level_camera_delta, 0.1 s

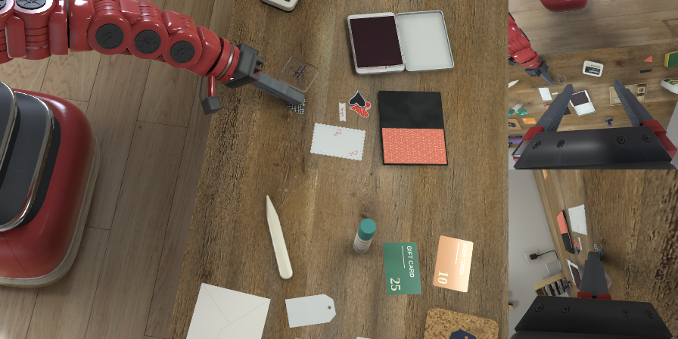R 76 1271 709, 81 57 -13, -52 81 26, 0. L 32 986 959, 0 100 0, 15 0 99, 80. Camera 2037, 0 91 41, 100 0 0

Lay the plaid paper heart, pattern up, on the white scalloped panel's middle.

R491501502500500501501 L500500500500500500500
